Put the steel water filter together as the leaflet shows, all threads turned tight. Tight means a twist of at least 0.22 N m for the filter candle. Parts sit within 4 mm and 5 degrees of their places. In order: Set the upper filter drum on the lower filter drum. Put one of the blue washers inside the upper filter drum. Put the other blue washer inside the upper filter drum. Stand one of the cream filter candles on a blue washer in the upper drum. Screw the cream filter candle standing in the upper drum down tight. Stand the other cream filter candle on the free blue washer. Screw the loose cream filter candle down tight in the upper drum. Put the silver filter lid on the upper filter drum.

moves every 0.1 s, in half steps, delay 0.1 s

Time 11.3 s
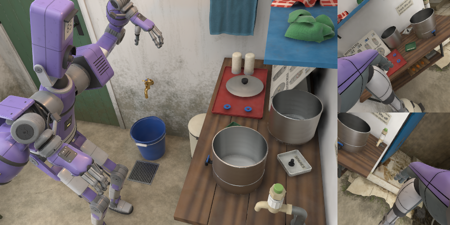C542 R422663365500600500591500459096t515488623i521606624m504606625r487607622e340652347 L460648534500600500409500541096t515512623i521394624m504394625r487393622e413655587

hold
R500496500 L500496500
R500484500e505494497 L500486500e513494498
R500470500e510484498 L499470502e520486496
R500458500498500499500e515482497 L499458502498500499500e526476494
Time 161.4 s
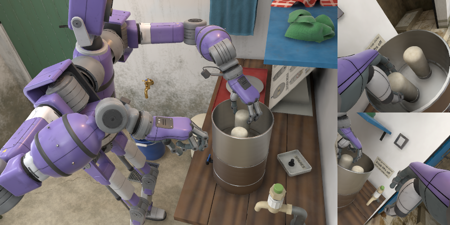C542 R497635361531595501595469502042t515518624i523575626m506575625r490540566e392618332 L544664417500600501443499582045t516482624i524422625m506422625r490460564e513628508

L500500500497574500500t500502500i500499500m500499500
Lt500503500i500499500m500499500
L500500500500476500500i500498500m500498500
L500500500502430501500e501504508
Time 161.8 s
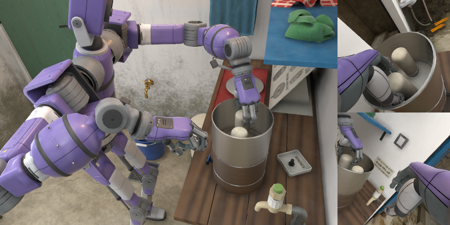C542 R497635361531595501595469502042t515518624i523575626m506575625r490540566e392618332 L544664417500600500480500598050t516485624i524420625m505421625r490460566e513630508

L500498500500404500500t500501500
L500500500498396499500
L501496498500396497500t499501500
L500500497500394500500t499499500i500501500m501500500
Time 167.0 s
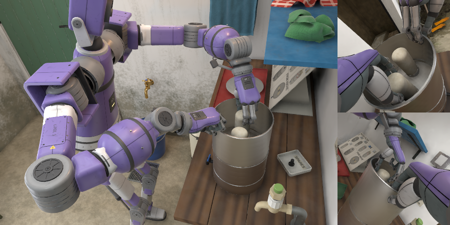C542 R519659397539591515585458532000t515540624i523553625m506553625r490540561e425618331 L544664417500600500482500598048t515484625i524421626m506421625r490459561e513632507

Rr500501497 L500502503i500501500r500500502
hold
Lt500499500
Rr500501499 Lt501498500i500502500
Lt501497500
Lt500498500
Rr500501499 Lt499500500i500501500m500501500
L499500502502494501500t500501500i500499500m500499500
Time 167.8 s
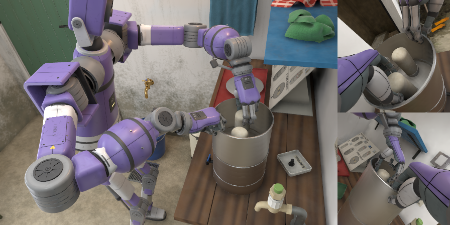C542 R519659397539591515585458532000t515540624i523553625m506553625r490542557e425618331 L544664417500600500482500598048t515484625i524421626m506421626r490459563e513632507

L499500502502460501500t500502500i500498500m500498500
L502500501500422500500t500502500e501484514
L500500500498400499500t500502500
L498498499498394499500
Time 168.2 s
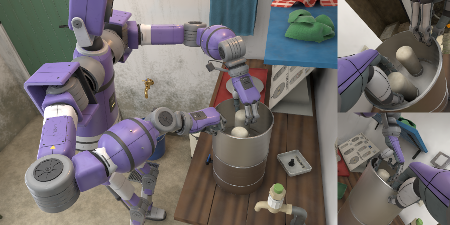C542 R519659397539591515585458532000t515540624i523553625m506553625r490543556e425618331 L544664417500600501455499589051t515485625i524419626m506419626r490459563e513630509

L500498497498394499500t500501500
L500498497500398500500t500497500i500502500m500503500r500501503
L498500499500432500500t500495500i500505500m500505500
L500500500501474498500i500505500m500506500
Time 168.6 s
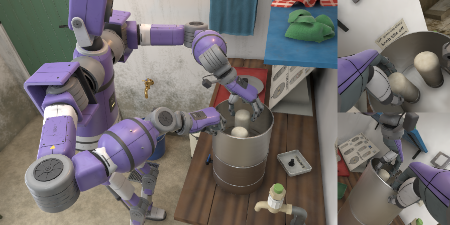C542 R519659397539591515585458532000t515540624i523553625m506553625r490543556e425618331 L544664417500600500405500532052t515486625i524419626m506420626r490459564e514629500

L500500500t501500500i500505500m500505500
L500500500500504500500t502485497i499506499m500506498r500500499
L500500500502540501500t503469491i498514497m500513495r500500497e501496533
L500502500502582501500t504458485i498519495m499518493
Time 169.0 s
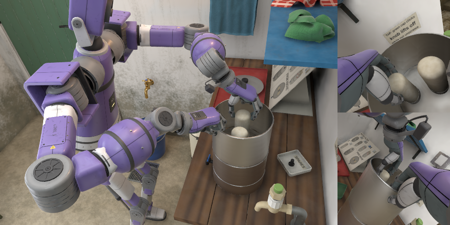C542 R519659397539591515585458532000t515540624i523553625m506553625r490543556e425618331 L544664417500600500402500522046t515484625i524423626m506424626r490460566e514629497

L499500502499600502500t503462488m499517494r500500497
L499500502499604502500t503464489i498519496m500518495r500500497
L500500500499604502500t502468491i498518497m500517496
L498500499499600502500t501475494i499514498m500513497r500500498
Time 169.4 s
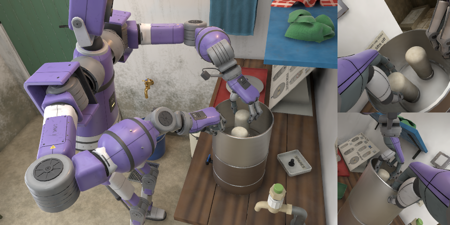C542 R519659397539591515585458532000t515540624i523553625m506553625r490543556e425618331 L544664417500600501437500578043t515481624i524423625m506424625r490460562e513630508

L498500499499570502500t500489498i500506499m500506498r500499500
Lt501500500i500499500m500500499r500500502
L499500502500506500500t500501500m500499500r500500502
L499500502500498500500t500501500i500498500m500498500
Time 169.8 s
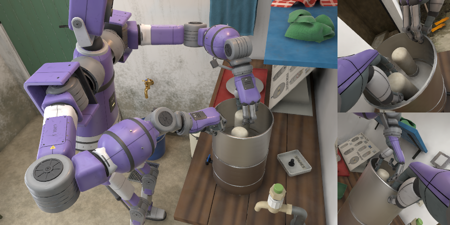C542 R519659397539591515585458532000t515540624i523553625m506553625r490543556e424618331 L544664417500600500482500598046t515483624i524422625m506423625r490459561e513631507

L500500500500466500500t500501500i500498500m500498500
L500500500500426500500t500503500i500496500m500496500e501484514
L499500502500404500500i500497500
L500498500500398500500t500504500i500499500m500499500r500500501
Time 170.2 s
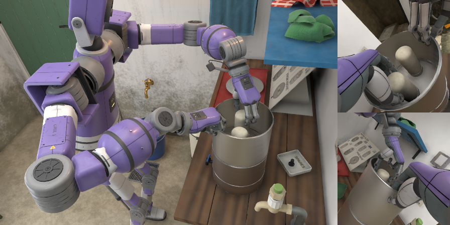C542 R519659397539591515585458532000t515540624i523553625m506553625r490543556e424618331 L544664417500600501457499590051t515485624i524419625m505420625r490460562e513629509

L501498498498394499500t500502500i500502500m501501500r500500502
L501498498498394499500t500498500i500501500r500500504
L500500500498424499500t500495500i500505500m501505500
L500500500501468498500t500495500i500505500m500505500
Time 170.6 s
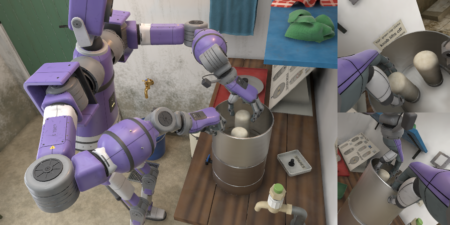C542 R519659397539591515585458532000t515540624i523553625m506553625r490543556e424618331 L544664417500600500406500534054t515488624i524418625m506419625r490460564e514628501

Lt500495500i500505500m500505500e499490492
Lt500498500i499501500m500501500
L502500501502520501500t501481497i499509499m500509498r500500498
L500502500502546501500t503465490i498518497m499516495r500500497
